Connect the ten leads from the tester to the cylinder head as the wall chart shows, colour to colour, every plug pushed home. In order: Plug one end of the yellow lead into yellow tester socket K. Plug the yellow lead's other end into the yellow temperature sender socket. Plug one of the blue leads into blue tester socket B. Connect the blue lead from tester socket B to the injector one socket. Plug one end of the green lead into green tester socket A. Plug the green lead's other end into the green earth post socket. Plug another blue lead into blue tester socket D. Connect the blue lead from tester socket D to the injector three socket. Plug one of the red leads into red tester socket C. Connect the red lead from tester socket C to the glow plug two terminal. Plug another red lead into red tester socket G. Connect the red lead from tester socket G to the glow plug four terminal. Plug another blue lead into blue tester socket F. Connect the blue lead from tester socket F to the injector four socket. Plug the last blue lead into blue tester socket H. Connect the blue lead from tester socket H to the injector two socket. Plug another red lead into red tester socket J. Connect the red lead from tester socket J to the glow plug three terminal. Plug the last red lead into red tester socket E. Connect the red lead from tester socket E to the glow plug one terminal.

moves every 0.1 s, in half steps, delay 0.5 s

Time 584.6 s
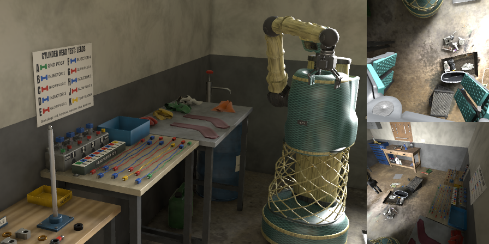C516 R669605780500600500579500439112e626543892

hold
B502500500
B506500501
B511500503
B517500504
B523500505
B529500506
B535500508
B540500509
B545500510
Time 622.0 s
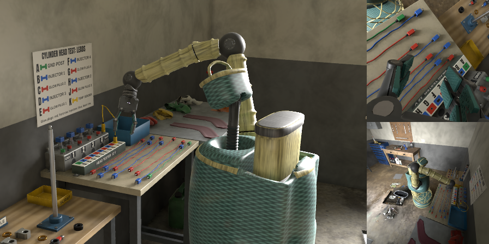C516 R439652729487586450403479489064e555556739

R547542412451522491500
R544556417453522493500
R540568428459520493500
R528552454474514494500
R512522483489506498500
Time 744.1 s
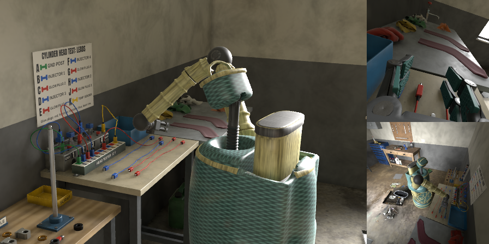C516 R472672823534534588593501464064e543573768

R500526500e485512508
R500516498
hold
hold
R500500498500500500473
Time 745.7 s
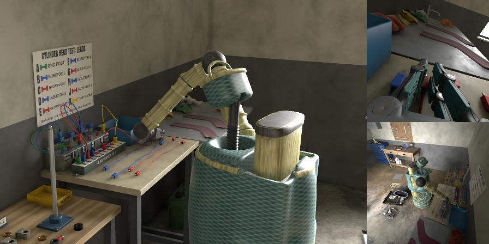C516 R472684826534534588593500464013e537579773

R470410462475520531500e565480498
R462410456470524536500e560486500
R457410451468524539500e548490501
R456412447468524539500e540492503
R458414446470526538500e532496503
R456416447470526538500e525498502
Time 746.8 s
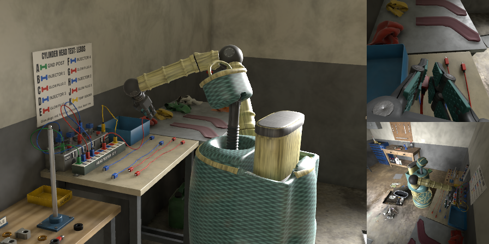C516 R458647808530577557573520435013e557572771

R435430444468526539500e495504505
R419448448469526541500
R405480455468524539500
R400510463468524539500
R414550476472522536500
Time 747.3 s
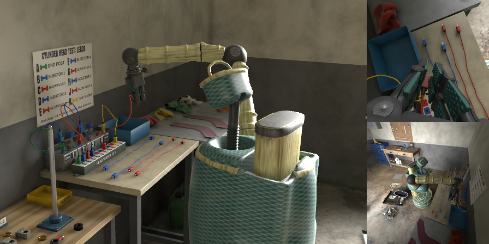C516 R447626794511595531551521417013e560571771

R433584488475520533500e502540551
R452608499484512520500e497542548
R462622505e482536535
R465624507e469532526
R466616506500500502500e466528521
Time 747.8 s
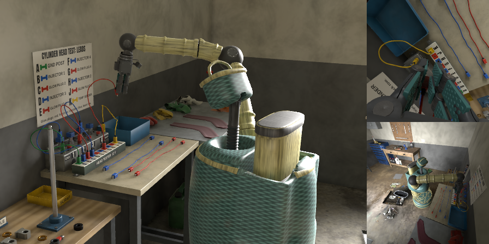C516 R422617780478597501523507403013e555575774

R473594509e469524516
R479566507e474518512
R488536503
R494512499
hold
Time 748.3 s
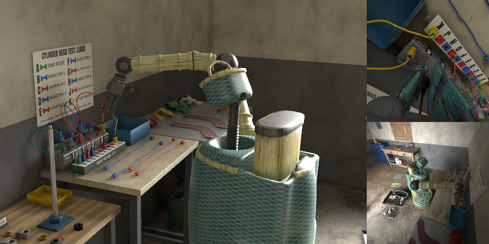C516 R411643780467594495515500401013e551583782

hold
hold
hold
R502500500
R502502501
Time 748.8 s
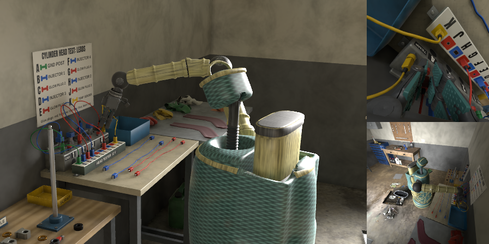C516 R406658781466594495515500401013e545586785

hold
R500500500
hold
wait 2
R497504497
R493510496
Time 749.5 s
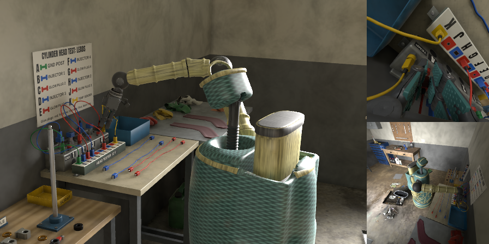C516 R407659781466594495515500401013e545587785

R489514497502502500500
R489512498
R495508497500500500500
R500508500
R500514498
R500518498
R500522498
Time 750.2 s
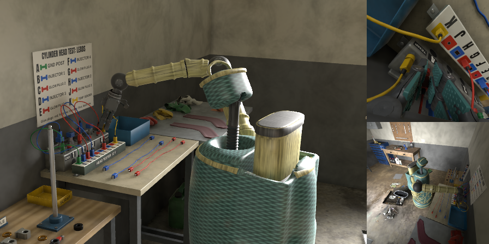C516 R405660781466594495515500401013e544587784

R498522499
R498522499500500492500
R498512499
R498508499
R500504498500500500500
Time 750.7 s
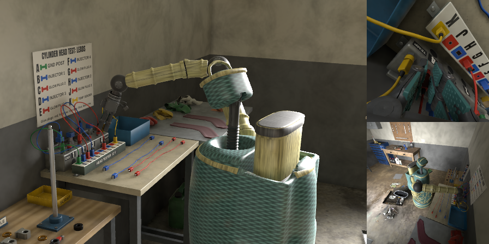C516 R405662781465593496515501401013e543587785

R500502498
hold
hold
R500502500500498500510
hold
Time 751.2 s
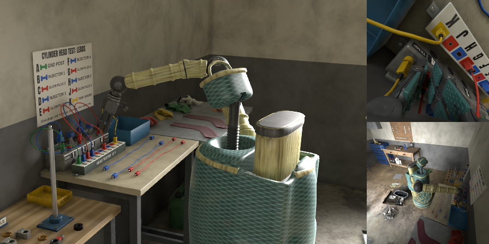C516 R405663781466594495515500401013e542587784

hold
hold
R506482499
R518452500e524490498
R528418497e537482493
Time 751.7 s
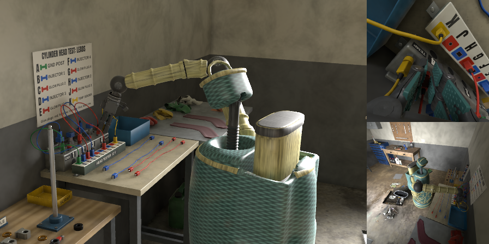C516 R405663781466594495515501401016e543587784

R535396493e542474486
R534382490e540470480
R532378488e534472477
R530380487498502499500e525474475
R528386481493506496500e518474473
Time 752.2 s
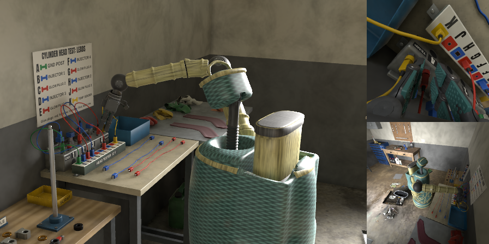C516 R406659781466594495515501401023e545586784

R522410466484514494500e504478476
R514442447470524489500
R507470436461530485500
R503488429459530483500
R502498423456530482500
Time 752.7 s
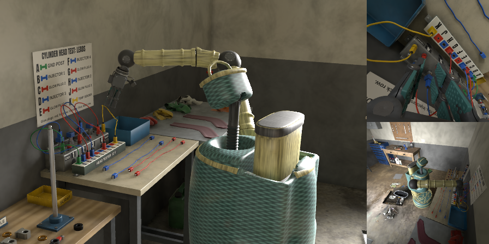C516 R416625778466594494514499401023e556577778

R501502421456530482500
R499502422456528480500
R501500421457526477500
R499508422457528477500e490510511
R500518424457528476500
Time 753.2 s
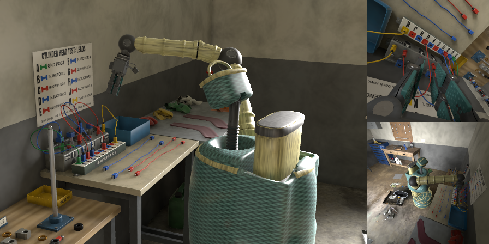C516 R420614765472593477492473404023e555575774

R501536436458526473500
R500554451458526473500
R500566465460528471519
R501570479462526470500
R500574482463526468500
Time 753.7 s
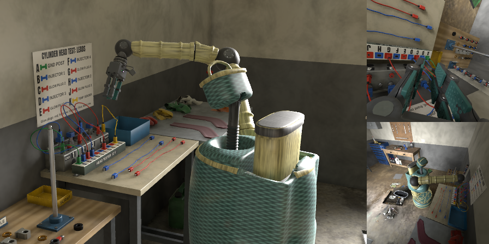C516 R420614743479583449460445427023e552575774

R499574486465528467500
R501576485467528465500
R501574487467528465500
R499574486469528464500e493536531
R501572487473530465500e495532528
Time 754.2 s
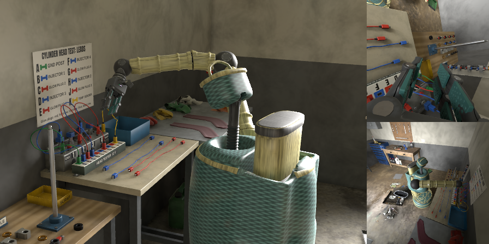C516 R421628731483565426430439462042e550581780

R501574485474530463500e495526522
R501572485474530463500e494522518
R499574486475530467500
R499578486480530470500
R500566490486522477500
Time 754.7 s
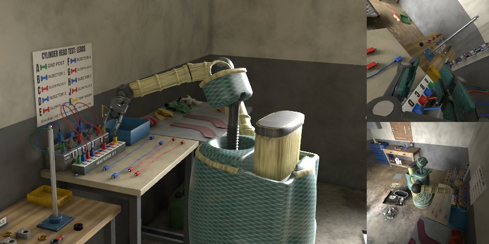C516 R421648727480546414408460500042e548589788

R501532494493510489500
hold
hold
hold
R498500499
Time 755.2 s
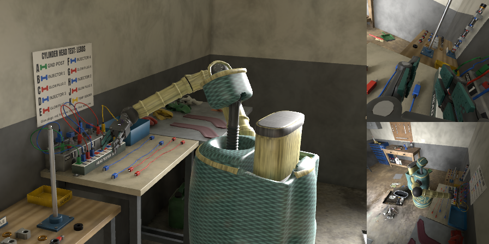C516 R421669723468535412405495532042e545596794

hold
R498500499
R498500499
hold
hold
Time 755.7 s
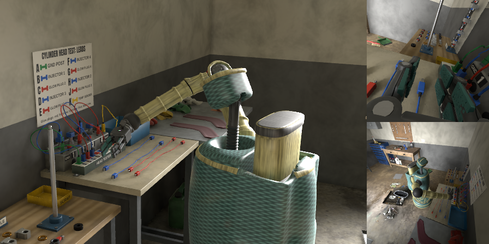C516 R421673723466534412407500536042e545598795

hold
R498512492500500500487
R497528486
R497540486502502500500
R500544492
R501538496
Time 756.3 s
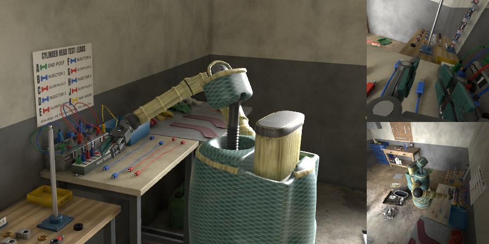C516 R420673722466534412407500536042e544598794

R500528498
R500514498
R500506498
hold
R500500500500500500471
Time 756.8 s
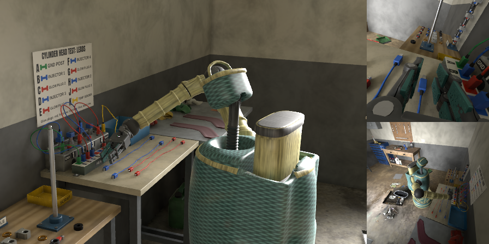C516 R420680720465535413407500537029e541601796

hold
hold
hold
hold
hold
